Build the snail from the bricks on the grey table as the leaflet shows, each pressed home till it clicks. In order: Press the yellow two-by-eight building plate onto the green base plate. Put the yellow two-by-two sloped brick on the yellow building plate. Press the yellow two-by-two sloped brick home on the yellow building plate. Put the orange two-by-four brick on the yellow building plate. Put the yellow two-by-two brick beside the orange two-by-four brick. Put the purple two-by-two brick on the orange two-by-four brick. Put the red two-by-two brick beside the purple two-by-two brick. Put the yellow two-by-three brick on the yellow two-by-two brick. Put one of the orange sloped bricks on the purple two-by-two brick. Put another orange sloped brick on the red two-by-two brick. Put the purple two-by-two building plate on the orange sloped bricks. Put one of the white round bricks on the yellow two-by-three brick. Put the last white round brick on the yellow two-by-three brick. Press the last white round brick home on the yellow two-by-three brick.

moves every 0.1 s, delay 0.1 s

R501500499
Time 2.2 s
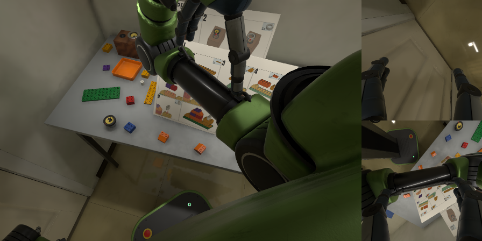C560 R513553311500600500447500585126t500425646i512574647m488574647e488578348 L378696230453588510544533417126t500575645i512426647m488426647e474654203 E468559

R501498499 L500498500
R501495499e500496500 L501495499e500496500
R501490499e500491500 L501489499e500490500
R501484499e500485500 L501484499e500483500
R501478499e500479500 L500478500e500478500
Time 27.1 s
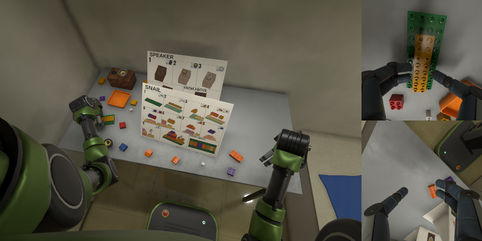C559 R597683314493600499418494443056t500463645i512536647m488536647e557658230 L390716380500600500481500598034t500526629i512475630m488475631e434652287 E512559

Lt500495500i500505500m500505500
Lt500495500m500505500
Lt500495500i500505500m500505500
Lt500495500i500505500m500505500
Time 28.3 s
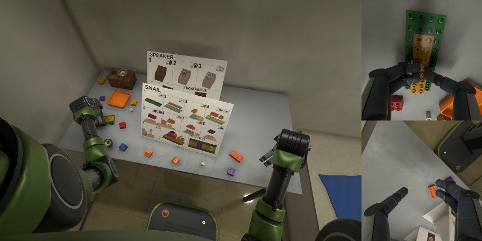C559 R597683315493600499418494443056t500463645i512536647m488536647e556658231 L389717381500600500481500598003t500513629i512492629m488493629e433652287 E512559

L500515499i500504501m500503501
L500518499
L500521499t500499500i500497502m500498502
L501523498498500499500t500492496i500501500m500502500
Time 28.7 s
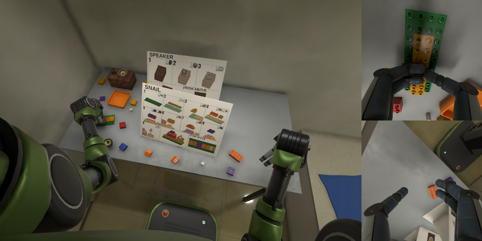C559 R597684315493600499418494443056t500463645i512536647m488536647e556658232 L389718382499600501481499598000t500512628i512497627m488497627e432651289 E512559

L501523498495500498500t500486490i500506497m500507497
L501522498490500497500t500482486i500510496m500511495
L501520497485500496500t500484488m500509497
R498499501 L501518495482500496500t500486491i500506500m500507499
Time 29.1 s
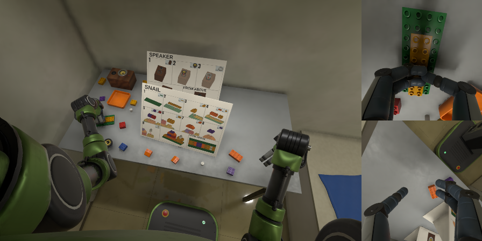C559 R597684315493600499418494443056t500463645i512536647m488536647e556658231 L389719382501600494481506598000t500507624i512500623m488501623e430649294 E512559

L502517494486501497500
hold
hold
L502517493497500499500
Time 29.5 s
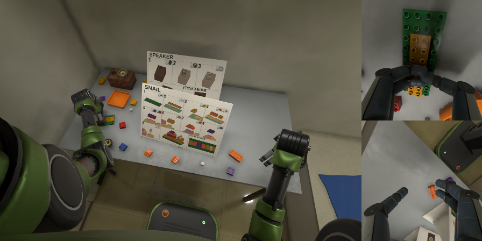C559 R597684315493600499418494443056t500463645i512536647m488536647e556658231 L389719382503599483481517597000t500506624i512500622m488501622e428646299 E512559

hold
hold
hold
L502519493504500500500
L502520493510500501500
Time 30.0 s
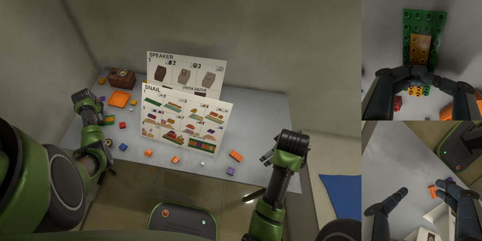C559 R597684315493600499418494443056t500463645i512536647m488536647e556658231 L389719382503599483481517597000t500506624i512500623m488500622e428646299 E512559

L502521492516500502500
L502521492517501503500
L502521493512500502500
Lt500487491i500506499
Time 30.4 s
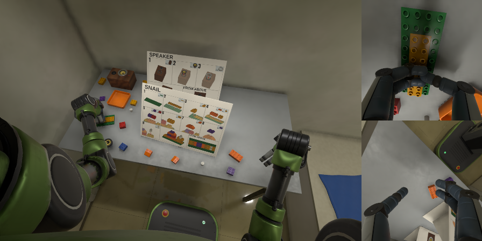C559 R597684315493600499418494443056t500463645i512536647m488536647e556658232 L388719383499600500481500598000t500507625i512501623m488502623e432651290 E512559

L502522494496500498500t500486490m500507499
L502522494489501497500
L502522494483501496500
L502522494481501496500
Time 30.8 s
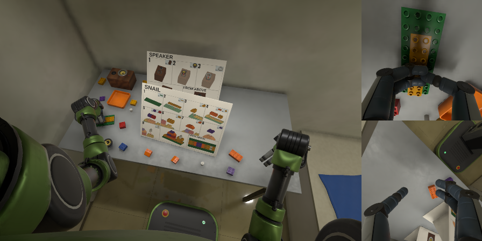C559 R596684315493600499418494443056t500463645i512536647m488536647e556658232 L388719383500600494481506598000t500506625i512501623m488501623e430649294 E512559

L502521493485500496500
L502521493
hold
hold
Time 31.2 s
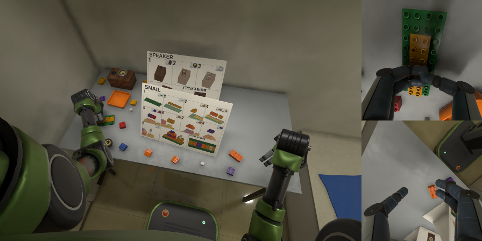C559 R597684315493600499418494443056t500463645i512536647m488536647e556658231 L388719383503599483481517597000t500506624i512501622m488501622e428646300 E512559

hold
hold
L502506492500500500500
L502491492504500500500
L502479492510500502500
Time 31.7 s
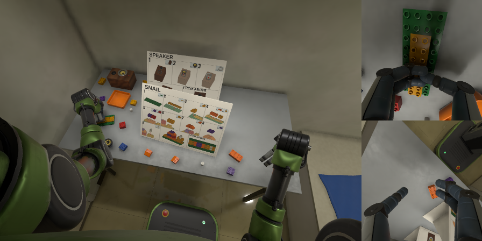C559 R597683315493600499418494443056t500463645i512536647m488536647e556658231 L389719382503599484481516597000t500506624i512501623m488502623e429647297 E512559

L501470495516500503500t500486490i500507498m500508498
L501471497515500503500i500508497m500509496
Lt500486490
Li500508497
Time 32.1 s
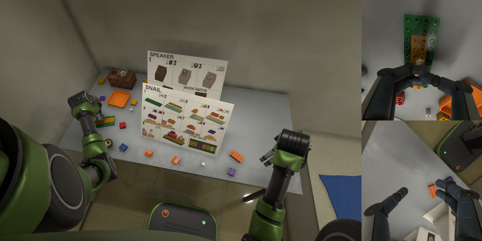C559 R597683314493600499418494443056t500463645i512536647m488536647e557658230 L390711380500600499481501598000t500504625i512502625m488503625e434652287 E512559

Li500509496
Lt500486489
Lt500485488
Lt500487490i500507496m500507496
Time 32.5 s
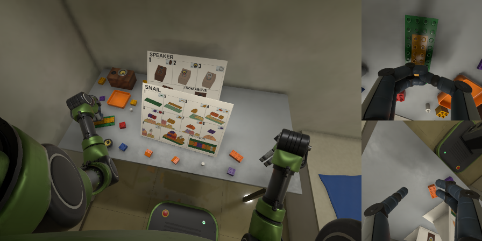C559 R597683314493600499418494443056t500463645i512536647m488536647e557658230 L390711380500600500481500598000t500504626i512502626m488502626e434652286 E512559

Lt500491494i500503499m500503499
Lt500496497i500500501m500500501
Lt500499498i500498502m500497502
Lt500502500i500496503m500495503
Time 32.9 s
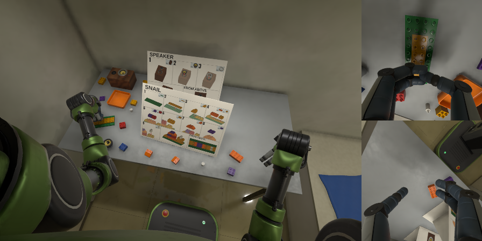C559 R597683314493600499418494443056t500463645i512536647m488536647e557658230 L390711380500600500481500598000t500505627i512500627m488500627e434652287 E512559

Lt500503500i500495503m500495503
L504492499500504500500t500502500
L510482499500509500500
L518476500500517500500t500499500i500499501m500500501
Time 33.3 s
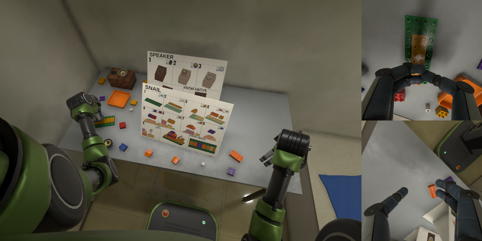C559 R597683314493600499418494443056t500463645i512536647m488536647e557658230 L390710380500600500483500598000t500508628i512496629m488496630e434652286 E512559

L525475501500523500500t500491494i500507496m500507496
L525481501500524500500t500484488i500513492m500513492
L522488500500521500500t500484486i500514490m500514490
L515494500500515500500t500490492i500509494m500509494
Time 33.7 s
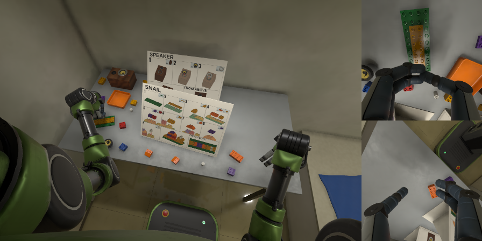C559 R597683314493600499418494443056t500463645i512536647m488536647e557658230 L397703381500600500506500600000t500502624i512499628m488499628e435652286 E512559

Lt500496497i500504497m500504497
R500499499 Lt500499500i500501500m500501500
Lt500503503i500498502m500498502
Lt500506504i500496503m500496503
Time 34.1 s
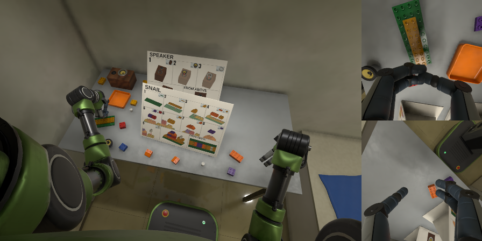C559 R597683314493600499418494443056t500463645i512536647m488536647e557658230 L400702381500600500516500599000t500503625i512499629m488499629e435652286 E512559

hold
Li500496502m500496502
Lt500513510i500491506m500491506
Lt500535520i500465519m500465519
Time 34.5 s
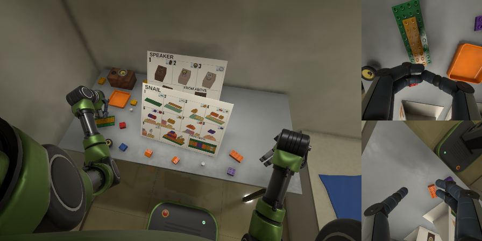C559 R597683314493600499418494443056t500463645i512536647m488536647e557658230 L400702381500600500516500599000t500510629i512494632m488494632e435652286 E512559

Lt500553519i500447520m500447520
Lt500554509i500448511m500444510
Li500463499m500463499
Li500477495m500478495
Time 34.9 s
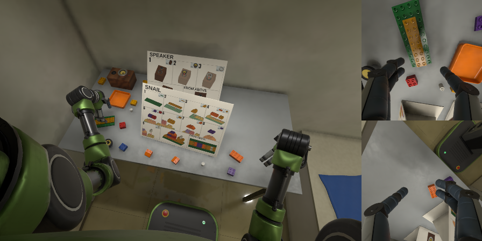C559 R597683314493600499418494443056t500463645i512536647m488536647e557658230 L400702381500600500516500599105t500563648i512442651m488440651e435652286 E512559

Lt500508497i500487496
Lt500504499
Li500499499m500499499
R501496499e500496501 L500495499e500496500
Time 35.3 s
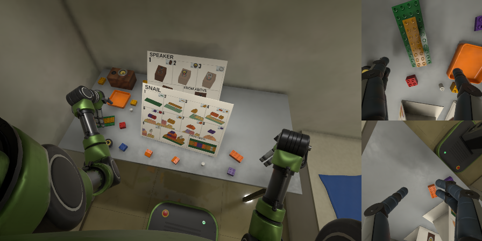C559 R597683314493600499418494443056t500463645i512536647m488536647e557658230 L400702381500600500516500599126t500576645i512426647m488426647e435652286 E512559

R501490499e500490501 L500489499t500499500e500490500
R501482499e500482501 L500481499e500482500
R500475499e500476501 L500474499e500476500
R500468499e501473502 L501468498e500473500
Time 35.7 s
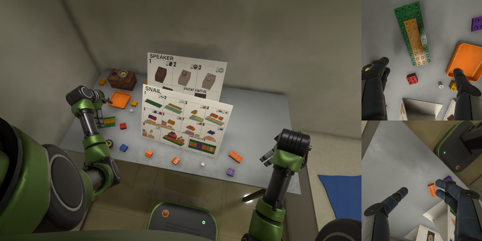C559 R597683314493600499418494443056t500463645i512536647m488536647e557659230 L400701381500600500516500599126t500575645i512426647m488426647e435653286 E512559

R500466499e501472503 L501465499e500472501
R500467499e501472503 L501467499e500472501
R500470499e501472502 L500469499e500472501
R500471499e500472501 L500471499e500472501
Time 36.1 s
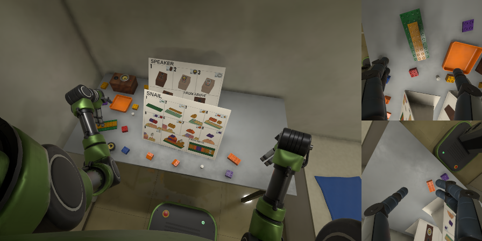C559 R597681314493600499418494443056t500463645i512536647m488536647e557658231 L400700381500600500516500599126t500575645i512426647m488426647e435652286 E512559

R501473499e500472500 L500472499e500472500
R501473499e500472500 L500472499e500472500
R501473499e500472500 L500472499e500472501
R500472499e500472501 L500471499e500472501
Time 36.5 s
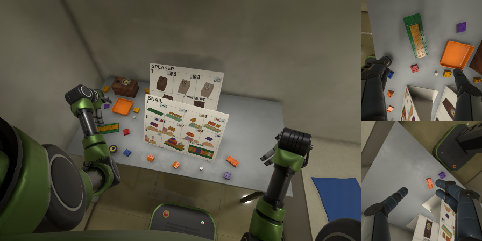C559 R597681314493600499418494443056t500463645i512536647m488536647e557658231 L400700381500600500516500599126t500575645i512426647m488426647e435652286 E512559

R500472499e500472501 L501471499e500472501
R500472499e500472500 L501472499e500472500
R500472498e500472500 L501472499e500472500
R500472498e500472500 L500472499e500472500
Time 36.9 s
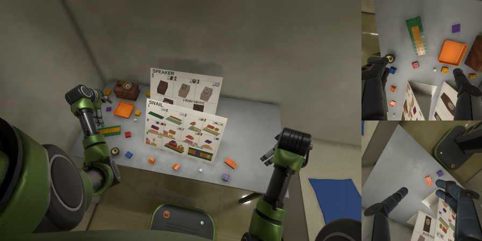C559 R597681314493600499418494443056t500463645i512536647m488536647e557659231 L400700381500600500516500599126t500575645i512426647m488426647e435653286 E512559

R501472498e500472501 L500471499e500472501
R501473499e500472501 L500472499e500472500
R501477499e500472499 L500476499e500472500
R500483499e499477498 L500482499e500477500
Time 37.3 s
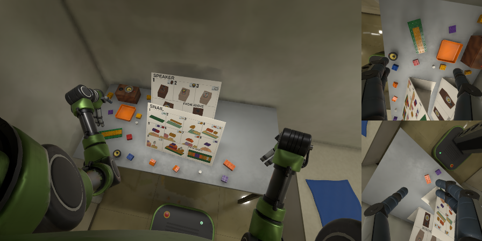C559 R597682314493600499418494443056t500463645i512536647m488536647e557658231 L400700381500600500516500599126t500575645i512426647m488426647e435652286 E512559

hold
hold
hold
hold
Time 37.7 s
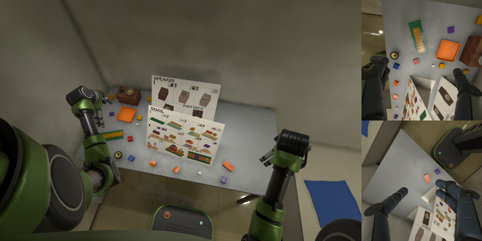C559 R597683314493600499418494443056t500463645i512536647m488536647e557658230 L400702381500600500516500599126t500575645i512426647m488426647e435652286 E512559

B501501499
B506508493
L501499499 B514520483
B523533473
B530541465
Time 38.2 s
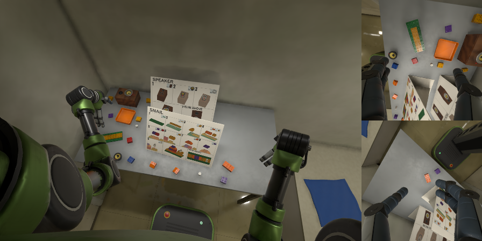C559 R596683315493600499418494443056t500463645i512536647m488536647e553658234 L399701382499600500516500599126t500575645i512426647m488426647e432652291 E512559

B534546461
B534546461
B530541465
B523531473
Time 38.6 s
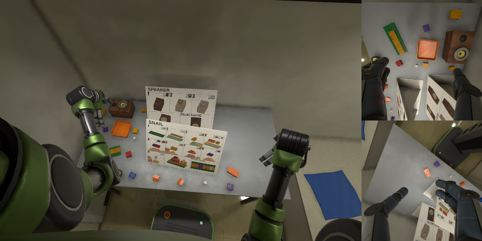C560 R598683314494600498418494443056t500463645i512536647m488536647e559658228 L401703380500600499516501599126t500575645i512426647m488426647e438652284 E512559

B513519483
hold
B500500499
B500500500
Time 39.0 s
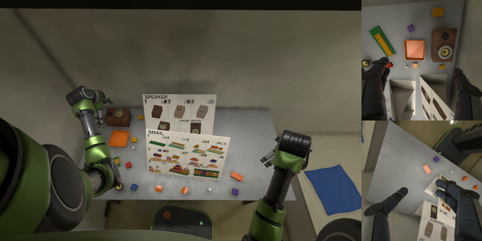C560 R598683313493600499418494443056t500463645i512536647m488536647e558658228 L401702379500600499516501599126t500575645i512426647m488426647e437653283 E512559

B501502498
B503504497
B504505497
B504506496
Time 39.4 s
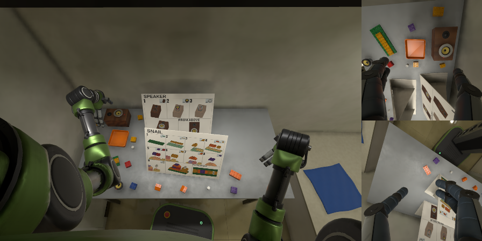C559 R597683315493600499418494443056t500463645i512536647m488536647e556658231 L400702381500600500516500599126t500575645i512426647m488426647e435652287 E512559

B504506495
B504506495
B504506495
B505507494
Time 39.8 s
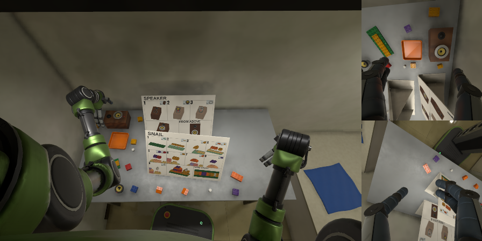C559 R597683314493600499418494443056t500463645i512536647m488536647e557658230 L400702381500600500516500599126t500575645i512426647m488426647e435652286 E512559

B506508493
R500500501 B506509493
B506509493
B506509492
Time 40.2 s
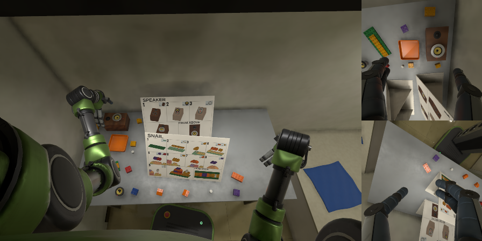C559 R597683314493600499418494443056t500463645i512536647m488536647e557658230 L400702381500600499516501599126t500575645i512426647m488426647e435652286 E512559

B506509492
B506509492
B506509493
B506509493
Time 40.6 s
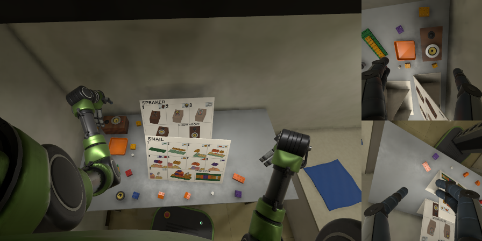C559 R597683314493600499418494443056t500463645i512536647m488536647e557658230 L400702381500600500516500599126t500575645i512426647m488426647e435652286 E512559

B506509493
B506509492
B506508493
B506507493
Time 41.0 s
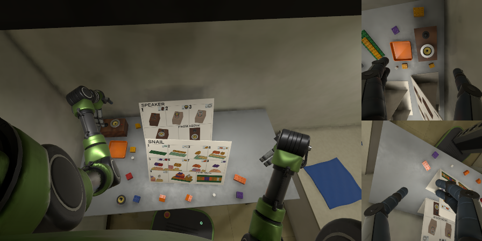C559 R597683314493600499418494443056t500463645i512536647m488536647e557658230 L400702381500600500516500599126t500575645i512426647m488426647e436652286 E512559

B505507494
B504507494
B504506495
B504505496
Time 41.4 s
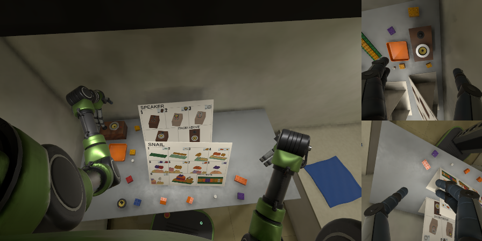C559 R597683314493600499418494443056t500463645i512536647m488536647e556658230 L400702381500600500516500599126t500575645i512426647m488426647e435652286 E512559

B503505497
B502504497
B502503497
hold
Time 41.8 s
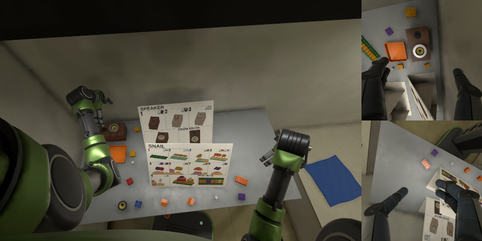C559 R597683314493600499418494443056t500463645i512536647m488536647e557658230 L400702381500600500516500599126t500575645i512426647m488426647e436652286 E512559

hold
B501500500
B501501499
B501502498
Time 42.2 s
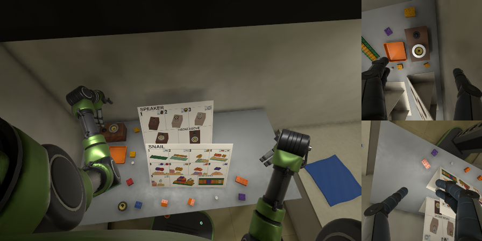C559 R597683314493600499418494443056t500463645i512536647m488536647e557658230 L400702381500600500516500599126t500575645i512426647m488426647e435652286 E512559

B501503498
B502503498
B503503497
B503504496
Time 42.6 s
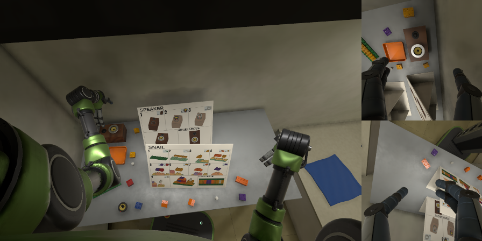C559 R597683314493600499418494443056t500463645i512536647m488536647e557658230 L400702381500600500516500599126t500575645i512426647m488426647e436652286 E512559

B503505496
B503504497
B503504497
B502503497
